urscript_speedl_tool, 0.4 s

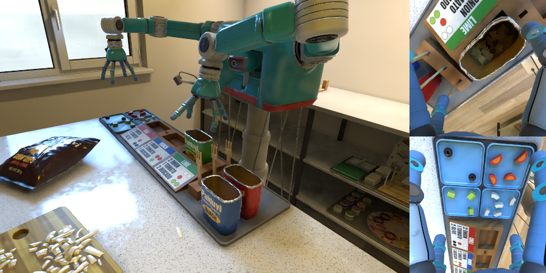R -370 256 1136, 0 100 -1, 100 0 -8, 126, tips 0 -73 123, 72 0 123, 0 72 123, -72 0 123. L -8 287 720, -17 98 -13, -57 1 82, 114, tips 0 64 123, 95 0 109, 0 -64 123, -96 0 108. Base. Camera 449, 1 42 91, 100 -2 0

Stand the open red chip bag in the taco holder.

speedl(in_tool([0.000, 0.000, 0.000, 0.00, 0.00, 0.00]), a=5) # right
rq_move(0) # right
set_thumb([0.000, 0.000, 0.000]) # right
set_index([0.000, 0.000, 0.000]) # right
set_middle([0.000, 0.000, 0.000]) # right
set_ring([0.000, 0.000, 0.000]) # right
speedl(in_tool([0.030, -0.213, -0.031, 0.00, 0.00, 0.00]), a=5) # left
rq_move(24) # left
set_thumb([0.000, 0.000, 0.000]) # left
set_index([0.000, 0.000, 0.000]) # left
set_middle([0.000, 0.000, 0.000]) # left
set_ring([0.000, 0.000, 0.000]) # left
set_base([0.000, 0.000, 0.000])
